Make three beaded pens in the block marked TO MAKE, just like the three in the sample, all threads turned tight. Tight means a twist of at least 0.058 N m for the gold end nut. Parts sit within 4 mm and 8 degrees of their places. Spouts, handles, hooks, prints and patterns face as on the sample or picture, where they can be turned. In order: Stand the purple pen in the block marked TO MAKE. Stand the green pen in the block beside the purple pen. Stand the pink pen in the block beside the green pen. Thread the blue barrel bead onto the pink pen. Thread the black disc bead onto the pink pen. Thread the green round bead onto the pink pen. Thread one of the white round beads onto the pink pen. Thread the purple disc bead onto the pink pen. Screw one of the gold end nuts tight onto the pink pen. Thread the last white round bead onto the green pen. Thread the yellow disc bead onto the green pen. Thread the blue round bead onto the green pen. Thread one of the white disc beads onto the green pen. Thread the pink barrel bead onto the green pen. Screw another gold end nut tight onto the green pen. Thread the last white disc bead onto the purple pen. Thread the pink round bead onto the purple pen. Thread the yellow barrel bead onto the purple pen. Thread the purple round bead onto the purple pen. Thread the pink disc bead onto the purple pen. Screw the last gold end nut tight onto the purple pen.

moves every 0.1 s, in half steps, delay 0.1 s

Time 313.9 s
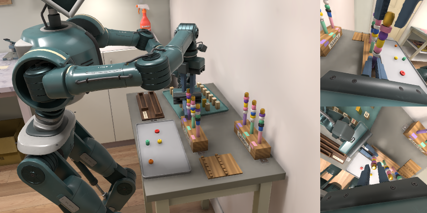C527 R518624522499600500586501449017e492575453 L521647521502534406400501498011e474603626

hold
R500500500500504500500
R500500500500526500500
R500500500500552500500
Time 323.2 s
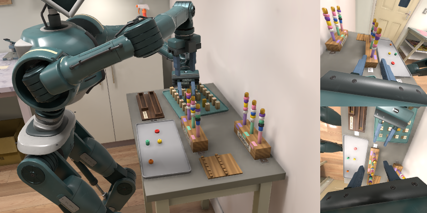C527 R516607525499600500584501554055e487553457 L520636541501534406400501499040e463595637

done
